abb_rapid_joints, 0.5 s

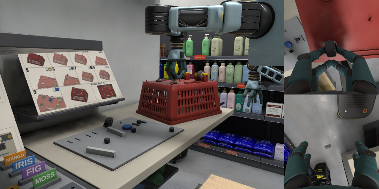R joints -12 15 7 126 18 -114 -87, 334 -302 46, 0 0 -100, 0 100 0, 112, tips 19 -66 131, 19 66 131, -19 66 131, -19 -66 131. L joints 91 56 -90 115 -89 90 -34, 432 203 214, 0 0 -100, -4 -100 0, 19, tips 18 18 131, 19 -18 131, -19 -5 127, -19 5 127. Torso joints 743. Base. Camera -363 887 303, 84 -51 -17, -52 -85 0
T_ROB_R: MoveAbsJ [-11.8,14.8,7.1,125.7,17.5,-114.3,-86.8], vmax, fine, tool0;
T_ROB_R: g_MoveTo 111.7;
T_ROB_R: Set_thumb [18.6,-65.8,131.2];
T_ROB_R: Set_index [18.6,65.7,131.2];
T_ROB_R: Set_middle [-18.6,65.7,131.2];
T_ROB_R: Set_ring [-18.6,-65.7,131.2];
T_ROB_L: MoveAbsJ [90.6,56.1,-89.9,114.6,-89.3,90.4,-34.0], vmax, fine, tool0;
T_ROB_L: g_MoveTo 19.1;
T_ROB_L: Set_thumb [18.2,17.8,130.8];
T_ROB_L: Set_index [18.6,-17.6,131.0];
T_ROB_L: Set_middle [-18.6,-4.9,126.5];
T_ROB_L: Set_ring [-18.6,4.7,126.6];
Set_torso [742.9];
Set_base [0.0,0.0,0.0];

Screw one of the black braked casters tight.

T_ROB_R: MoveAbsJ [-11.8,14.7,7.2,125.8,17.4,-114.5,-86.8], vmax, fine, tool0;
T_ROB_L: MoveAbsJ [90.9,57.6,-90.1,112.3,-89.3,90.2,-102.9], vmax, fine, tool0;
T_ROB_L: g_MoveTo 4.2;
T_ROB_L: Set_thumb [18.2,-12.2,114.8];
T_ROB_L: Set_index [18.6,23.5,102.7];
T_ROB_L: Set_middle [-18.6,22.9,106.0];
T_ROB_L: Set_ring [-18.6,-22.3,106.6];
Set_base [0.1,0.1,0.0];
